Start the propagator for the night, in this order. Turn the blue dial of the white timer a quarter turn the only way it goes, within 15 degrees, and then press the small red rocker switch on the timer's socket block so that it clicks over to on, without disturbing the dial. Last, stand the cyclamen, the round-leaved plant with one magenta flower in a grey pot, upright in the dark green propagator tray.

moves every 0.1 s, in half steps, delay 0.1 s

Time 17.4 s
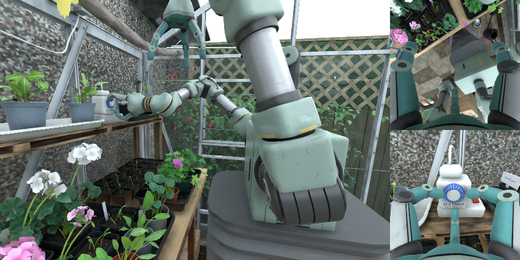C509 R414502442404500526523550584047t500468633i527516632m473515633e514482480 L490468384500600501519499598142t500582647i571459647m429459647e520448336

R486500506
hold
hold
Rt500499501i497498500m503498500
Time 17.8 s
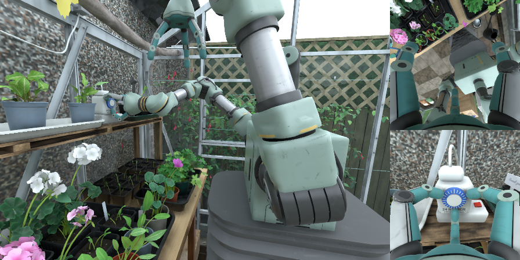C509 R411502442403500526523550584047t500468633i527516632m473515633e513483480 L490468384500600501519499598142t500582647i571459647m429459647e520448336

Ri496498500m504498500
Ri496498500m504498500
Ri496498500m504498500
Rt500502499i498499499m502499499
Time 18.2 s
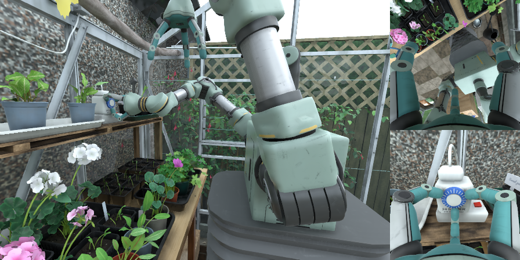C509 R411502442403500526523550584044t500467634i525514633m476514633e513483480 L490468384500600501519499598142t500582647i571459647m429459647e520448336

Rt500505498i496498497m504497497
R501500502
R501500504498500499500i496497498m504498498
R501500504496500501500t500504498
R501500504491500503500m504497499
R501500504486500504500
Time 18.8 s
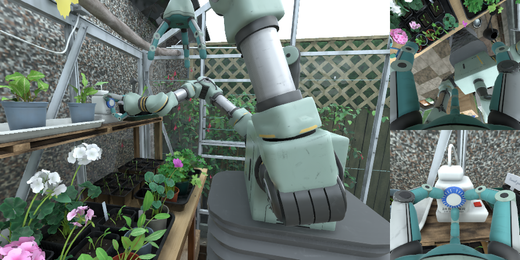C509 R411502442403500526523551583042t500468633i524514632m477514632e513483480 L490468384500600501519499598142t500582647i571459647m429459647e520448336

R501500504477500508500
R501500504468500509500t500506498i493497498m505495498
R503500503459500511500i493497497m505494496
R503500503455500511500
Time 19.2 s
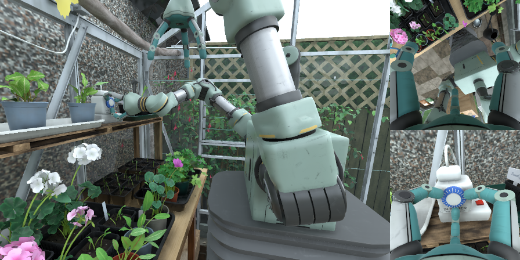C509 R411502442403500526521561577041t500468633i524512632m478514633e512485481 L490468384500600501519499598142t500582647i571459647m429459647e520448336

R503500503452500513500t500507497i491497496m507493495
R501500504452500513500
R501500502452500513500t500508497i490496495m509493495
R501500502452500513500t500509496i489496494m510492494
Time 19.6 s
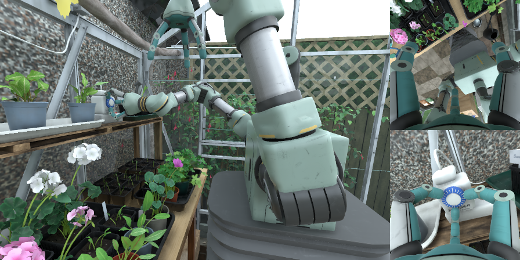C509 R411502442403500526516580557041t500468633i524512632m477514632e511489484 L490468384500600501519499598142t500582647i571459647m429459647e520448336

R501500502452500513500
R503500505452500513500t500510495i488495493m511491493
R503500505452500513500e483516493
R503500505452500515500
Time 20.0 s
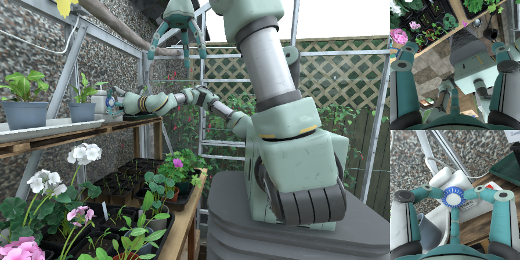C509 R411502442403501526509594532041t500468633i524513632m477514632e509493486 L490468384500600501519499598142t500582647i571459647m429459647e520448336

R501502502452500513500
R501500504452500513500
R501500504452500513500i487495493m512490492
R503500505452500513500
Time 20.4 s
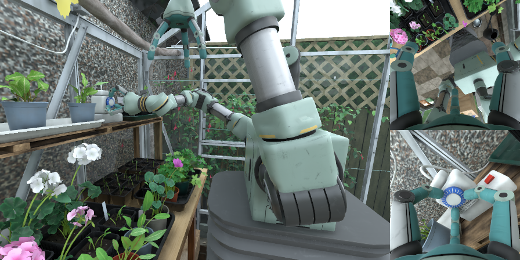C509 R411502442403500526502600505041t500468633i524513632m477514632e508497487 L490468384500600501519499598142t500582647i571459647m429459647e520448336

R503500503452500513500
R503500503452500513500
R501500502452502513500
R501500502454502513500e481514488
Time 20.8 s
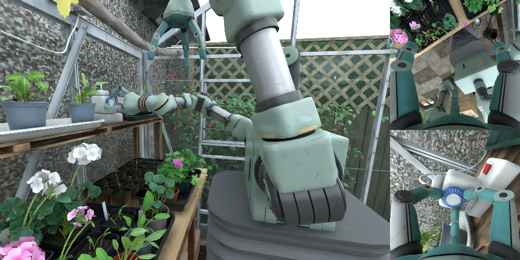C509 R410502443403500525494597476041t500468633i524513632m477514632e507501488 L490468384500600501519499598142t500582647i571459647m429459647e520448336

R501500502467500511500
R503498503482500505500
hold
hold
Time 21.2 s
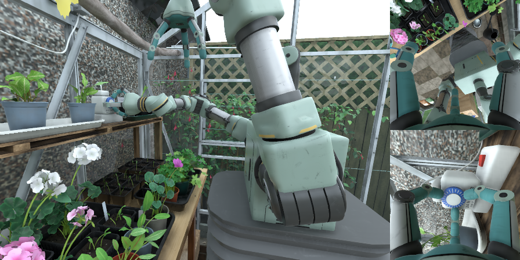C509 R410503443403500526488589457041t500468633i524513632m477514632e506504489 L490468384500600501519499598142t500582647i571459647m429459647e520448336

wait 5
R504498501499500502500
hold
Ri486496493m511489492
R503500503
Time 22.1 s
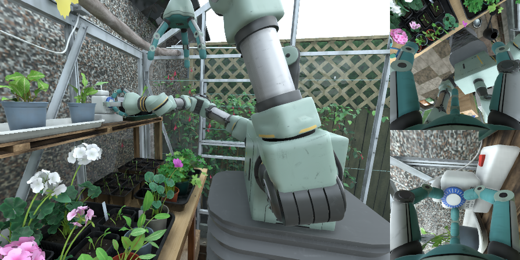C509 R410502442403500526488589456041t500468633i524513632m477514632e506504489 L490468384500600501519499598142t500582647i571459647m429459647e520448336

hold
hold
R503500503486500504500
R503500503475500507500t500508496i490496495m510492494
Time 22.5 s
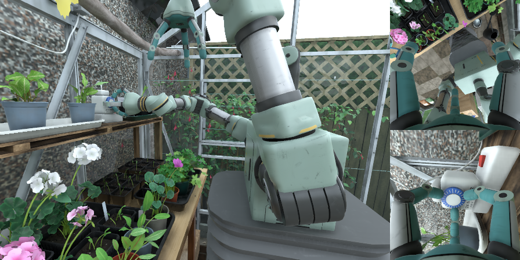C509 R410502442403500526488589456041t500468633i523513632m476513633e506504489 L490468384500600501519499598142t500582647i571459647m429459647e520448336

R503500503475500505500t500503499i497499499m503497499
Rt500499501i501500500m499500500
Ri502501500m498501500
hold
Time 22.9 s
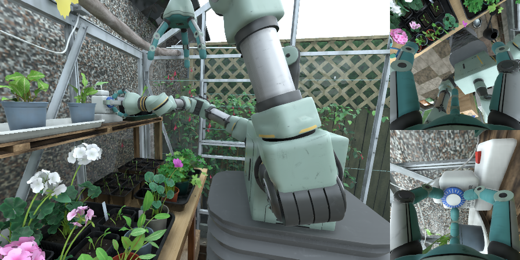C509 R411502442403500526486583446041t500468633i523513632m476513633e505506489 L490468384500600501519499598142t500582647i571459647m429459647e520448336

hold
R504500501t500501499
R517500499
R534500498502498499500
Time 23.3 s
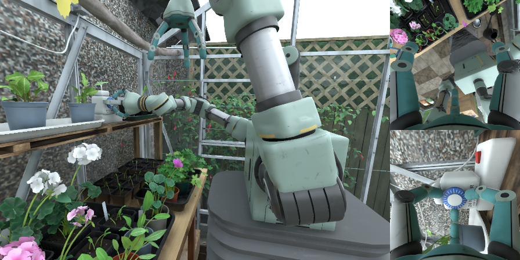C509 R411502443403500526486583446044t500468634i525514632m474514633e506506489 L490468384500600501519499598142t500582647i571459647m429459647e520448336

R547498504509496492500i503502500m498502500
R548494513517492486500
R543492524523488480500
R537492528526486477500
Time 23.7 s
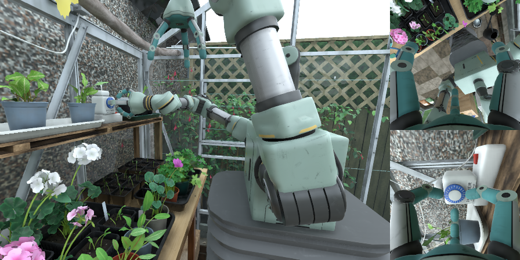C509 R417502442403503524490586449046t500468633i527515632m473515633e509504492 L490468384500600501519499598142t500582647i571459647m429459647e520448336

R535492529526486477500
R533492529526486477500
R530492526523486478500
R527494523521488479500
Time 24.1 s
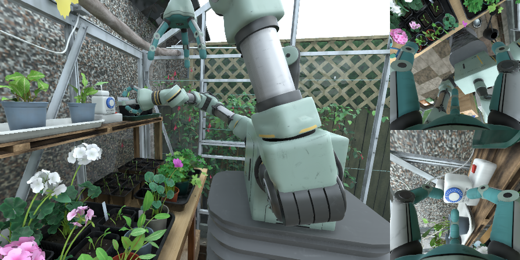C509 R423501447402513517506593463048t500468633i528516632m472516633e518500498 L490468384500600501519499598142t500582647i571459647m429459647e520448336

R518496516514492488500
hold
hold
hold
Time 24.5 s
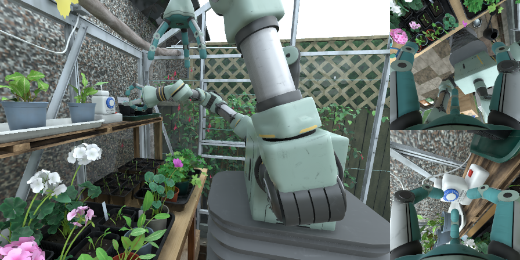C509 R426500449403520513516595473048t500468633i528516632m472516633e524498500 L490468384500600501519499598142t500582647i571459647m429459647e520448336

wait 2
Rt500503502i499500502m501500502
Rt500519507i495499511m503498510
Rt500538508i490497519m507495518
Rt500552500i487496519m507495520
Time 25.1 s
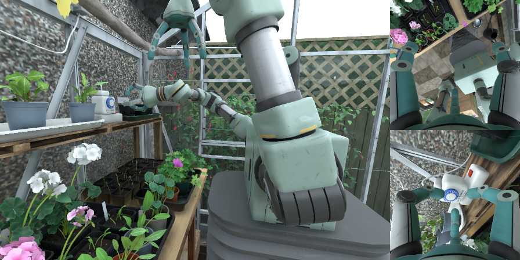C509 R426500449403520513516595473045t500473636i527516636m472516636e524498500 L490468384500600501519499598142t500582647i571459647m429459647e520448336

Rt500549489i489497512m510494513
Rt500529489i491497504m510494505
Rt500513492
Rt500502499i496498499m506497499
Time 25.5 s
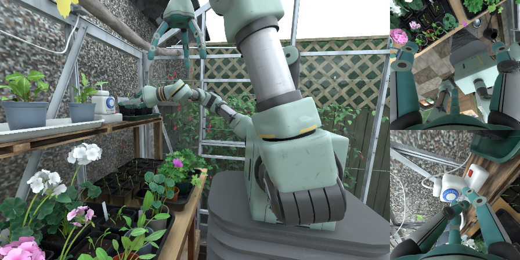C509 R426500449403520513516595473034t500529634i517514655m479511656e524498500 L490468384500600501519499598142t500582647i571459647m429459647e520448336

Rt500495504i491493490m506497492
Rt500478513i496495477m505498476
Rt500472515i502497461m499501459
Rt500474512i510503462m494504464
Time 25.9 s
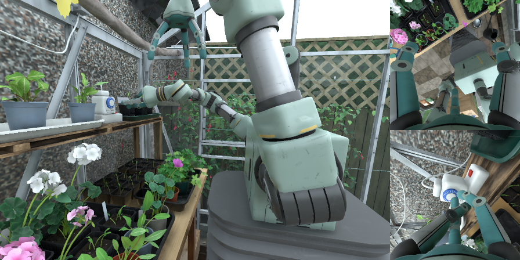C509 R426500449403520513516595473014t500525637i506507646m491505648e524498500 L490468384500600501519499598142t500582647i571459647m429459647e520448336

Rt500483508i506504476
Rt500492503i502504487m498504487
Rt500496500i502502497m498502494
Ri501501497
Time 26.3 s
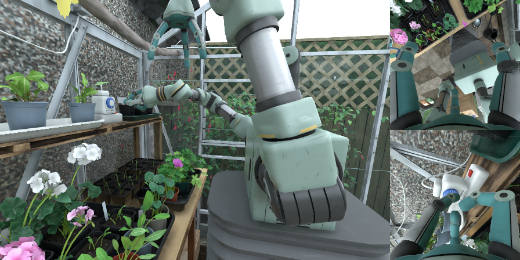C509 R426500449403520513516595473010t500504646i515509611m485509612e524498500 L490468384500600501519499598142t500582647i571459647m429459647e520448336

R499502510502498494500
R489502522505494483500
R481502534511488472500
R477502541512484466500e502472486
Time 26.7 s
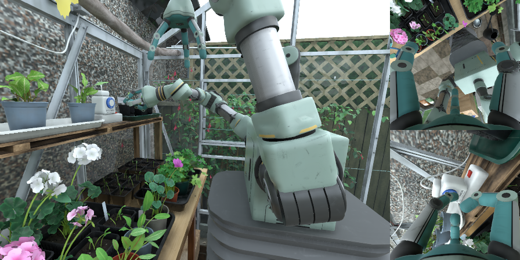C509 R425500450404524513520595475009t500500647i516510608m484510608e524498500 L490468384500600501519499598142t500582647i571459647m429459647e520448336

R475504542514484462500
R474504544514484462500
R473504542514482462500
R473504542514482462500
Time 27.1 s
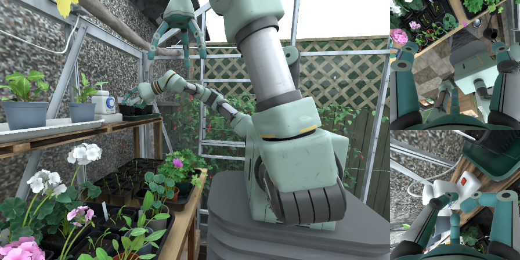C509 R420501457410543507542589484009t500500647i516510608m484510608e525495499 L490468384500600501519499598142t500582647i571459647m429459647e520448336

R468508536512484466500
R462518530511486472500
R458530521508490481500
R463536512505494489500
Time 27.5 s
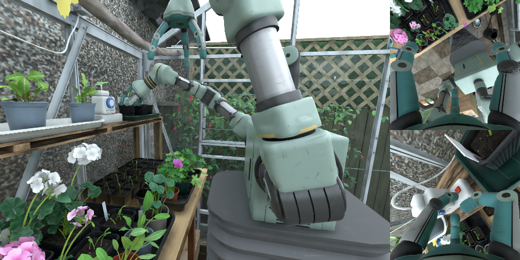C509 R415503463421561502561579496009t500500647i516510608m484510608e520493495 L490468384500600501519499598142t500582647i571459647m429459647e520448336

R474536505
R487534502
R499534504
R504534507
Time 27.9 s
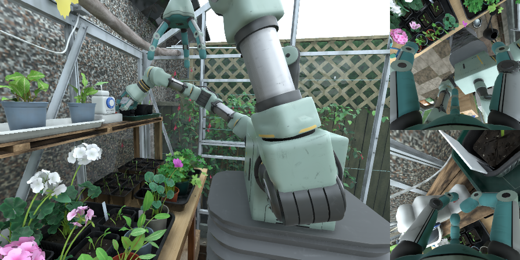C509 R409509464424565501565576499009t500500647i516510608m484510608e515496493 L490468384500600501519499598142t500582647i571459647m429459647e520448336

R505528510
hold
Rt500502499
Rt500504498
